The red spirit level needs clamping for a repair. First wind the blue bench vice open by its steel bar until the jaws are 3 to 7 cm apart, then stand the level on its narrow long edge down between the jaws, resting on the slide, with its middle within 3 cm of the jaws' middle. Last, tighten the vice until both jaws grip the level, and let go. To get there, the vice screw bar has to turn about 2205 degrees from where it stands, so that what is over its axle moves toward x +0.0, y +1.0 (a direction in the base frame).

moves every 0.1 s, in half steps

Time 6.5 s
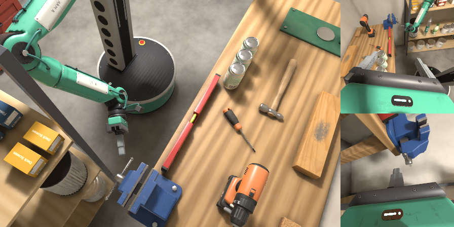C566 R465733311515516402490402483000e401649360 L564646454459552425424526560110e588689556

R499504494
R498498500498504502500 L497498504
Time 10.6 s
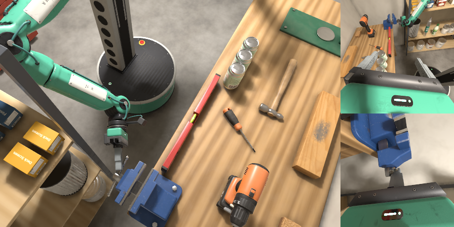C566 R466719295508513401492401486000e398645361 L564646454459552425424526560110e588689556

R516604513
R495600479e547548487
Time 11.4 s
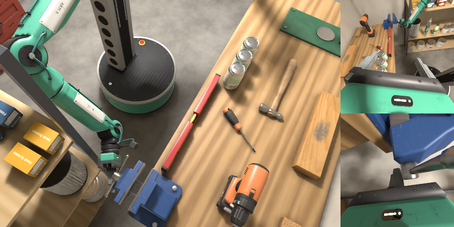C566 R458732277510515402492402484000e403650359 L564647454459552425424526560110e588689556

R493384507 L497496506
R514390539
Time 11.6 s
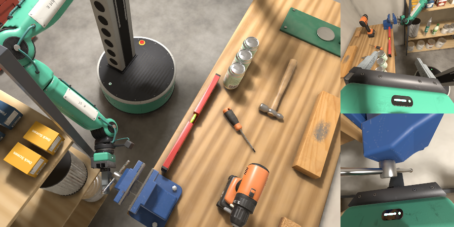C566 R455722276510514402492402485000e397644361 L564646453459553425424526560110e588689556

R543424572 L502498511
R553466586
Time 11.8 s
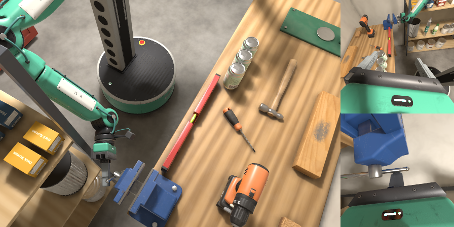C566 R458714283509515402492402484000e394640363 L563646454459552425424526560110e588689556

R558504591 L504500503
R553540582
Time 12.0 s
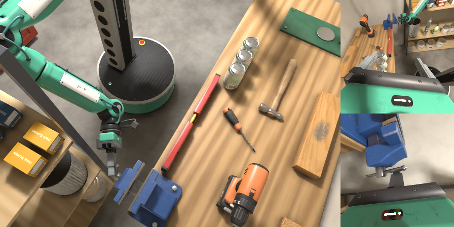C566 R462714291508514401492401485000e394641362 L564646454459552425424526560110e588689556

R546576566
R529596535
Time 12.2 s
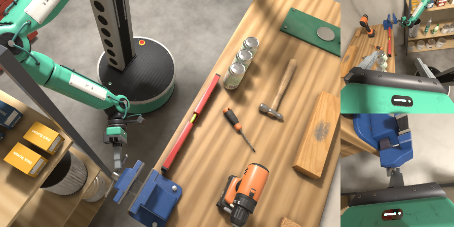C566 R465720297508513401492401486000e399646360 L564646454459552425424526560110e588689556

R510604502
R491598470
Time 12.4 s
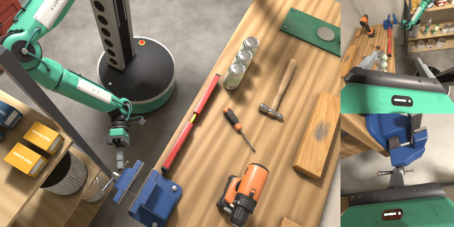C566 R465728297508511401491401489000e403651359 L564646455459552425424526559110e588688556

R473584441e530530493
R451528417
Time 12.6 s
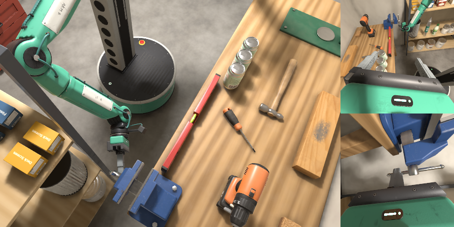C566 R464737291509513401492401486000e407655358 L565646455459552425424526559110e588689556

R448488412 L496498499
R447444428 L493496503
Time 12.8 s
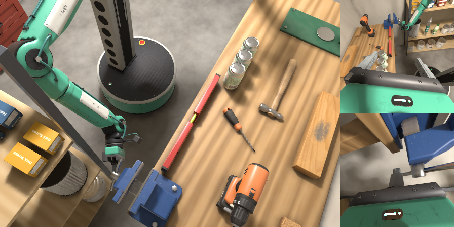C566 R460737282510514402491401485000e406654358 L565647454459552425424526560110e588689556

R455412452
R472396485
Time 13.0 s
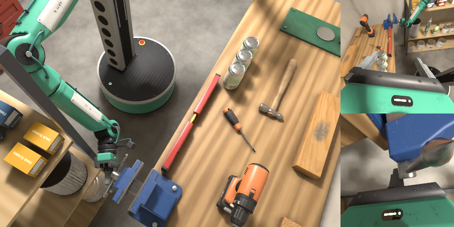C566 R456731277511515402492402484000e402649360 L564646453459552425424526560110e588688556

R497384518
R524396549
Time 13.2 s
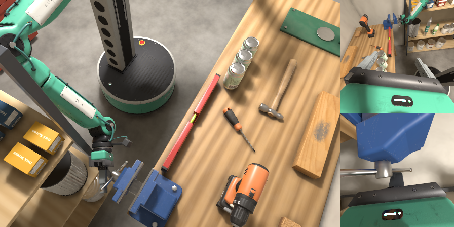C566 R454720277510514402491402485000e395642362 L564646453459552425424526560110e588688556

R546438579
R554478588 L504502503
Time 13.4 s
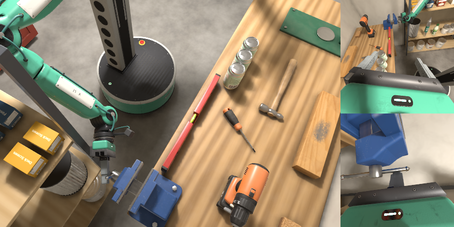C566 R457714285509515402492402484000e393639363 L564646454459552425424526560110e588689556

R556514588
R535524581 L501500504
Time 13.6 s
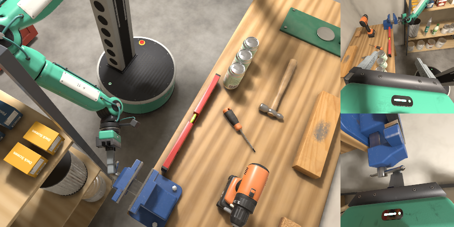C566 R461714293509514401492401485000e394640363 L564646454459552425424526560110e588689556

R496508570
R469486550
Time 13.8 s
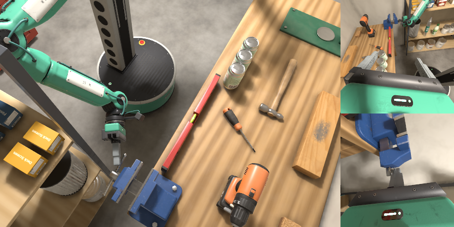C566 R463716300510514402492402485000e395641362 L565646454459552425424526559110e588689557

R466486523
hold
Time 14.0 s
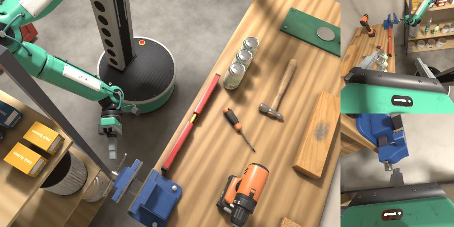C566 R460714303510514402491402485000e393638364 L564646455459552425424526559110e588689556

R498500502 L498498500
hold
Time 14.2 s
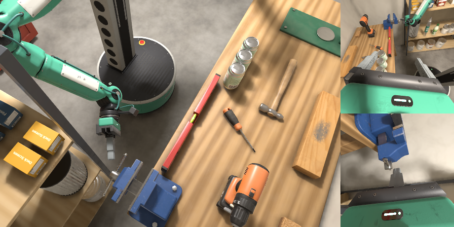C566 R459715302510514402491402485000e392638364 L564646454459552425424526560110e588688556

R501494516 L501498504
R495488540502500498500
